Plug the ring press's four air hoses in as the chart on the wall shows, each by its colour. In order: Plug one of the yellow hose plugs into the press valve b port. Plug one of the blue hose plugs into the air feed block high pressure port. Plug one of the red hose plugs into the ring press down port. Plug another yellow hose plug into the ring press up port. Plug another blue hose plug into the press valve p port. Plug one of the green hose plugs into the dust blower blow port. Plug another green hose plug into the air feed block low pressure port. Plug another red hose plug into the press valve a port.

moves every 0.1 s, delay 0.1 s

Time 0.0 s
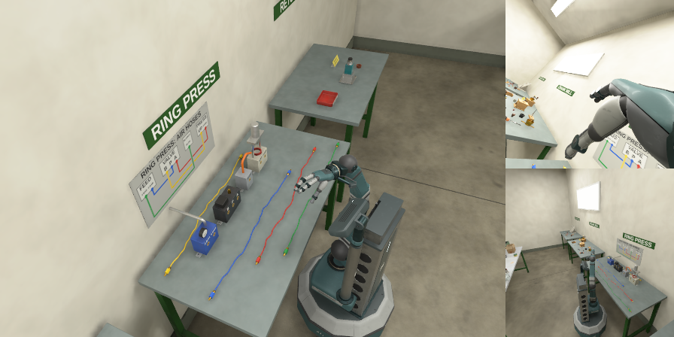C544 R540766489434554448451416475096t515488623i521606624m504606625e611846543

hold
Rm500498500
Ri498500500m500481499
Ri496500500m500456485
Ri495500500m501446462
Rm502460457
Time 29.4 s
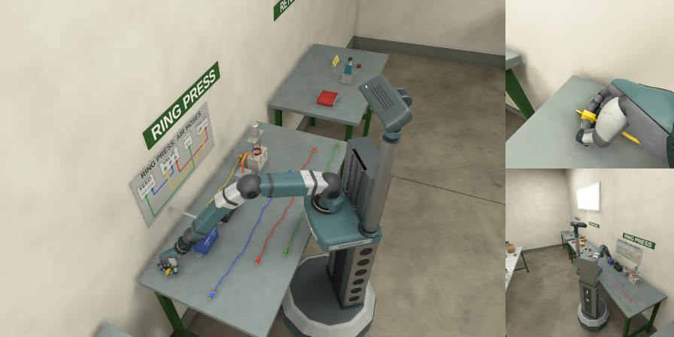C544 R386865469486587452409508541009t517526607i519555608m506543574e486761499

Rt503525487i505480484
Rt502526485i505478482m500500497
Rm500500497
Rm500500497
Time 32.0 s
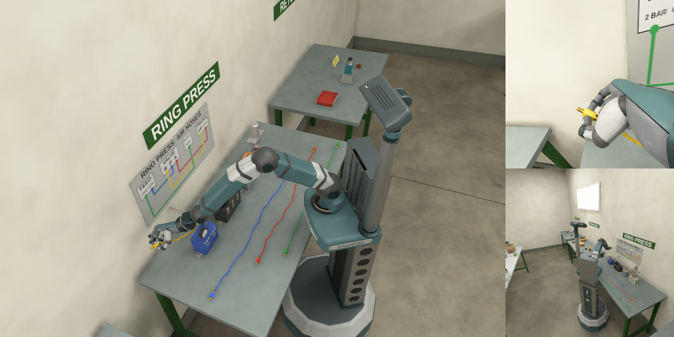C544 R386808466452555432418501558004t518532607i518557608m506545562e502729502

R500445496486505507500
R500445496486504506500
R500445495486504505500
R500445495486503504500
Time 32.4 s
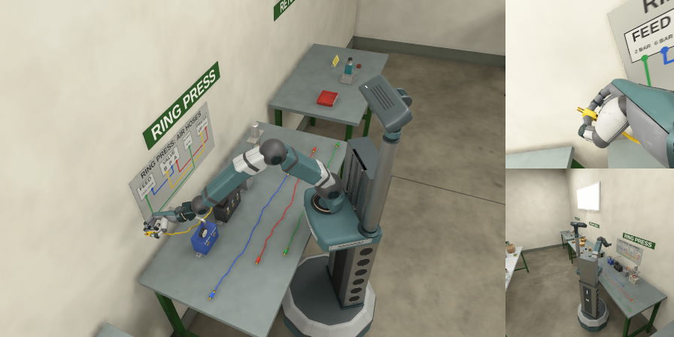C544 R386784464444536426422506562004t518532607i518557608m506545562e510721503

R500445495486503504500t500510493i503484490m500500501
R500445496486503504500t501513491i504482488
R500445496485502504500t501515489i504480486
R500445495485502504500t502518488i505478484
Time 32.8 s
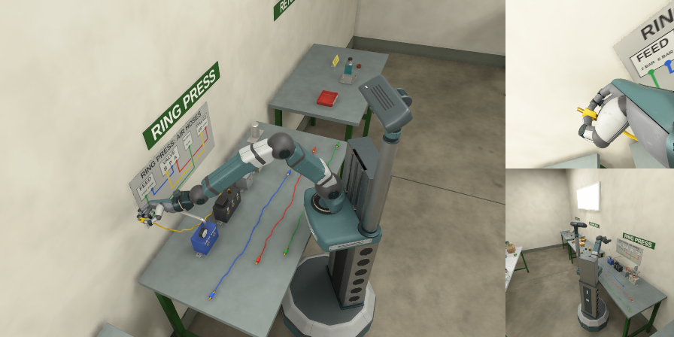C544 R385761462439517423424515563003t517533607i519557608m506545563e517715504

R500445495486501503500t502520486i505476482
R500445496486501503500t503521485i506475481
R500444496485501504500t502521485
R500445495485500504500i506475480
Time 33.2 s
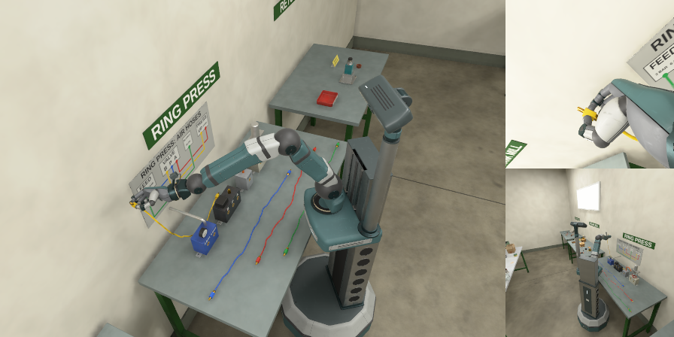C544 R385737460437498422424525560003t518533607i518557608m506545563e523711505

R500445495487500504500
R500445495488500504500
R500445495488499504500
R500445495490499504500
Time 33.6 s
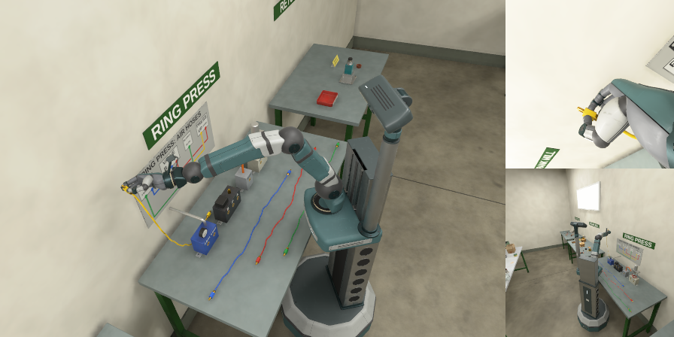C544 R386714458438481424423533555003t517533607i519557608m506545563e525709505

R500446496492499504500
R501449496494499504500
R502453496495499504500
R502458495497499504500
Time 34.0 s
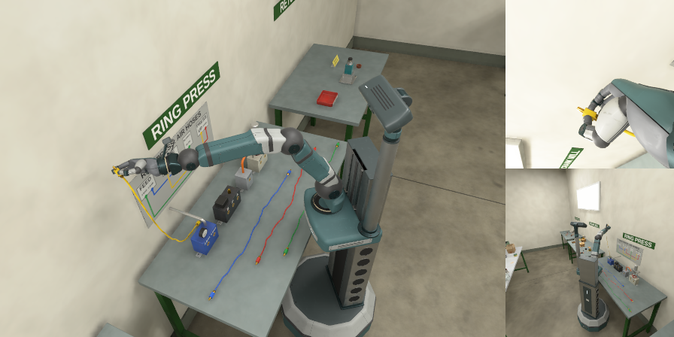C544 R386692456440469426421535550003t517533607i519557608m506545563e525710504

R504461495498499503500
R507463494499499502500
R512463492499498502500
R517466489499498501500
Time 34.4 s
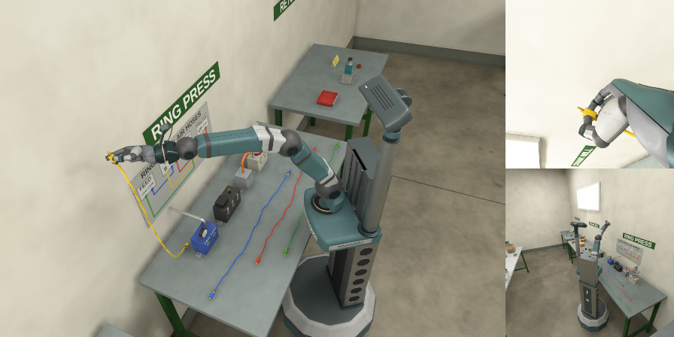C544 R388675454442465426419533548003t517533607i519557608m506545563e523711503

R521473486500497500500
R527481484500496499500
R532488482501496498500
R534494482501495497500
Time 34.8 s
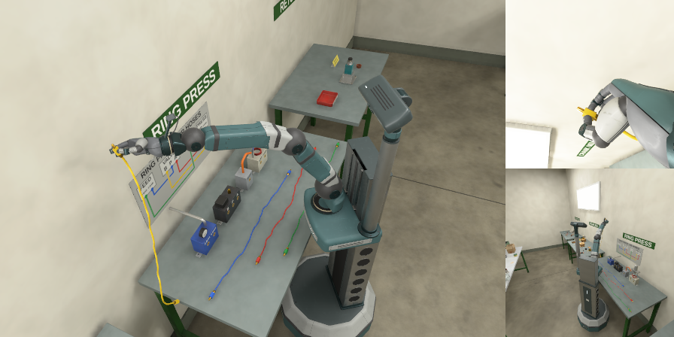C544 R398665448446465424417534544003t517533607i519557608m506545563e527709502

R535498481502495496500
R535501481502495495500
R535501482502495495500
R535500483502495496500
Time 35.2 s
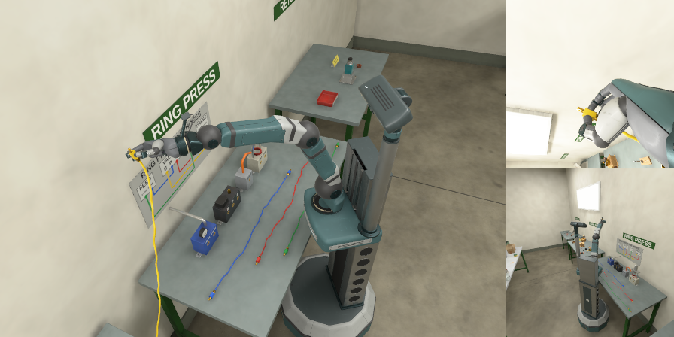C544 R413665441449470419416537539003t517533607i519558608m506545563e539704504

R536500485502495496500
R537501489502495495500
R536500492503496495500
R533500495503496495500
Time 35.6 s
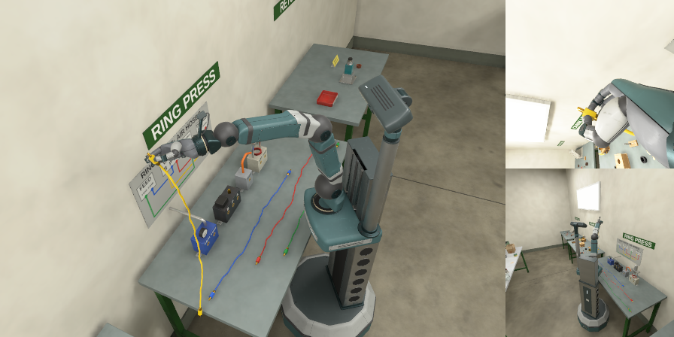C544 R428665437453475415416541535003t517533607i519558608m506545563e550700508

R524500497502497496500
R512500498
R504500499t502519486i506475481
Rt501516488i505478484m500500499
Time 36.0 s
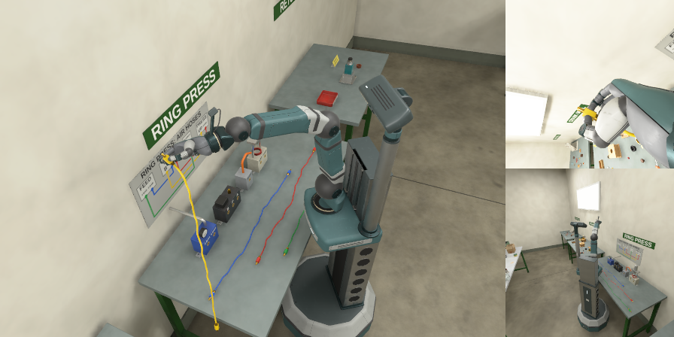C544 R436665436454479414417544533003t517533607i519558608m506545563e557699511

Rt501517488i505477483
Rt502519486i506476481
Rt502521485i506475480
R499500500
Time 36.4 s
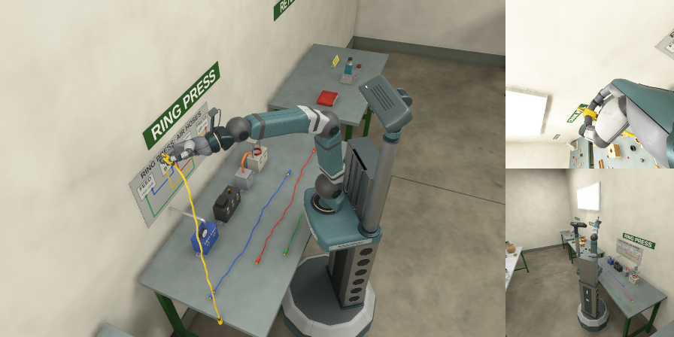C544 R436666436455479413417544533003t517533607i518558608m506545562e557699511

hold
Rm500500501
hold
hold
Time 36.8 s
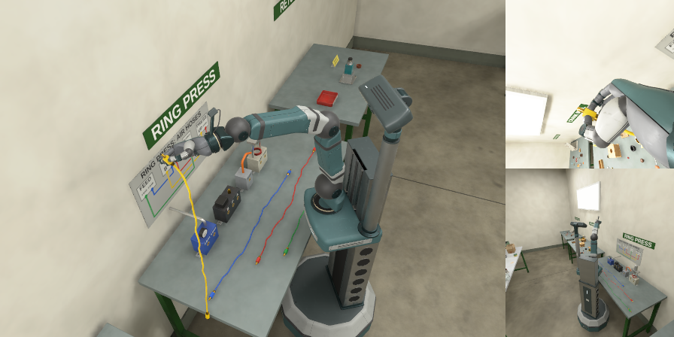C544 R436666436455479413417544533003t517533607i518558608m506545562e557699511

hold
hold
hold
hold
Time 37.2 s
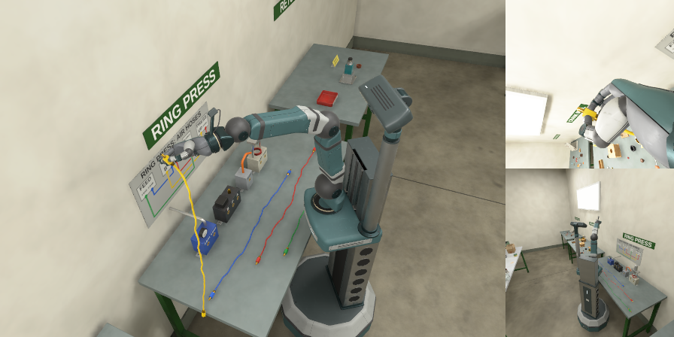C544 R436666436455479413417544533003t517533607i518558608m506545563e557699511

hold
hold
hold
hold
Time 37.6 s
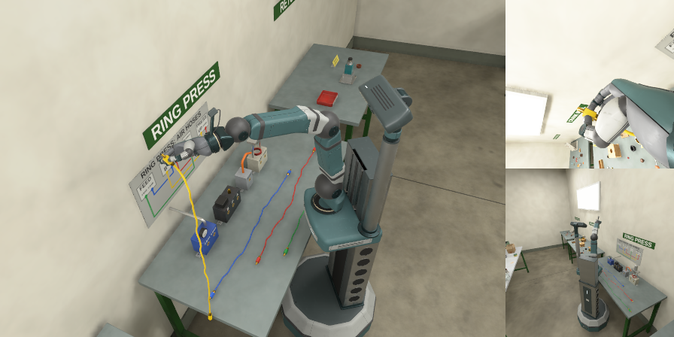C544 R436666436455479413417544533003t517533607i518558608m506545563e557699511

hold
hold
hold
hold
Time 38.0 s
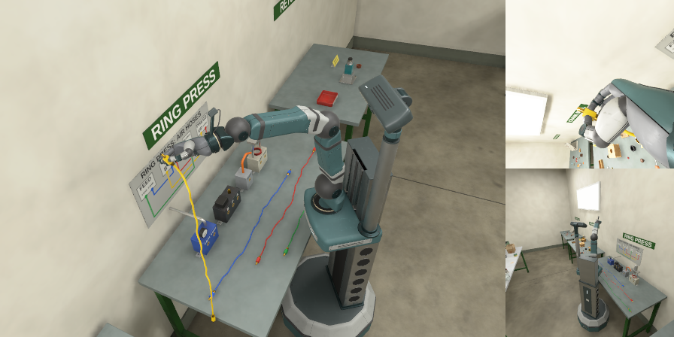C544 R436666436455479413417544533003t517533607i518558608m506545563e557699511

hold
hold
hold
hold
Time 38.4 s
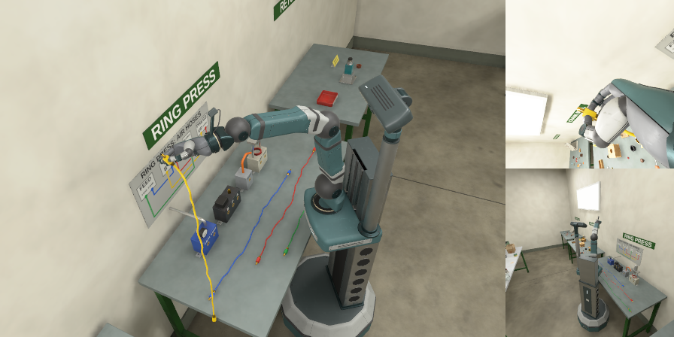C544 R436666436455479413417544533003t517533607i518558608m506545563e557699511

hold
hold
hold
hold
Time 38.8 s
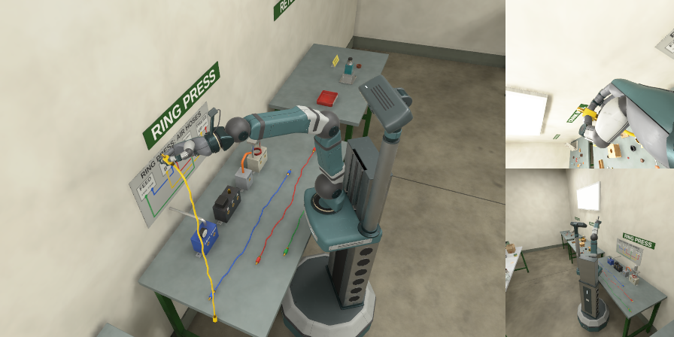C544 R436666436455479413417544533003t517533607i518558608m506545563e557699511

hold
hold
hold
hold
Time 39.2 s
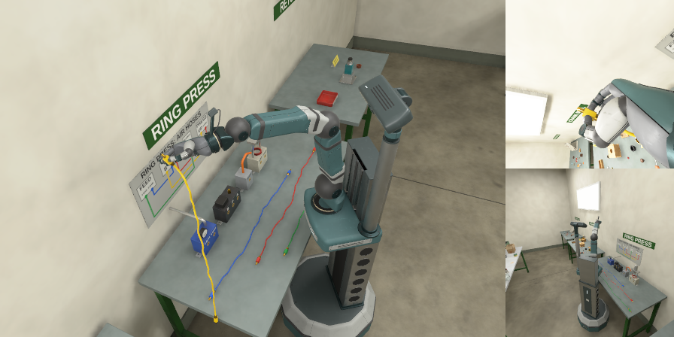C544 R436666436455479413417544533003t517533607i518558608m506545563e557699511

hold
hold
hold
hold
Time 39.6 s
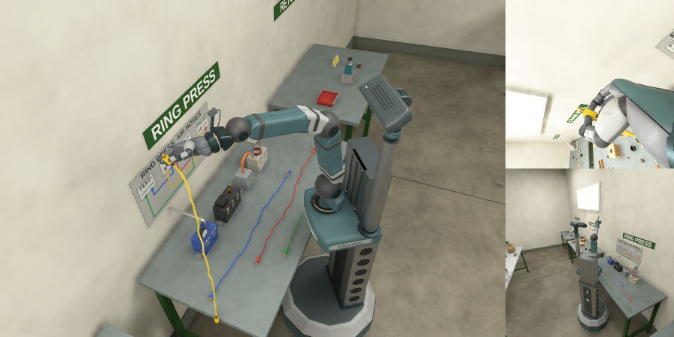C544 R436666436455479413417544533003t517533607i518558608m506545563e557699511

hold
hold
hold
hold
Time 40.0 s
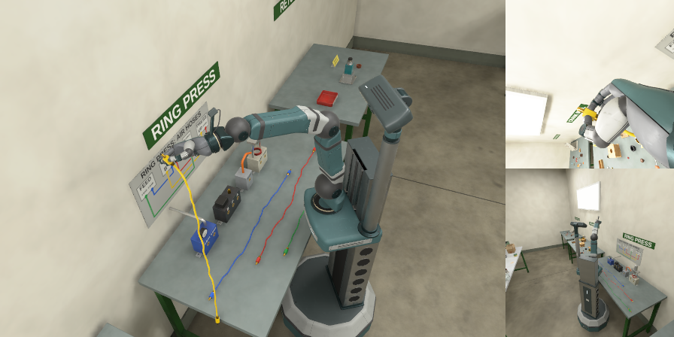C544 R436666436455479413417544533003t517533607i518558608m506545563e557699511

hold
hold
hold
hold
